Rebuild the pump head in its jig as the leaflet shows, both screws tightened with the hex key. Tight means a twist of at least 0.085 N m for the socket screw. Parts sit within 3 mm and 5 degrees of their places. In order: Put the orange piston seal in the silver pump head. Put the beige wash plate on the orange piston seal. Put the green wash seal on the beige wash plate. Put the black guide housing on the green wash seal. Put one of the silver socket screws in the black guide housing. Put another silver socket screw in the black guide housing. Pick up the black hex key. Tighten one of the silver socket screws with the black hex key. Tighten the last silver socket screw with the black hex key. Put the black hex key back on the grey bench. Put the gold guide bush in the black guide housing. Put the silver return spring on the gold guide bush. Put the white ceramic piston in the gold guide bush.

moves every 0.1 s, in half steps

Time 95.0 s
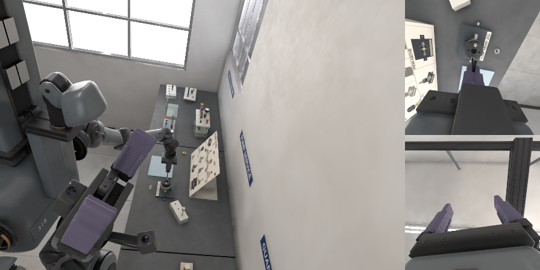C538 R491547296538408494519502598094e477688299 L498804534500600499401500486004e438714493

L502498502500392500500
L500500502500390500500e498528470
L500502500500390502500
L500502498500392502500
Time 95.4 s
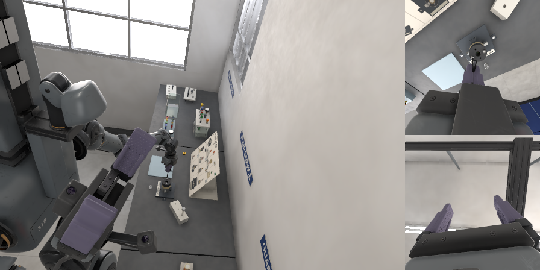C538 R491547296538408494519502598094e477688299 L498804534500600499445499417004e438719487

L500498502500394500500
L498500502500394500500
L500500500500392500500
L502500500502392500500
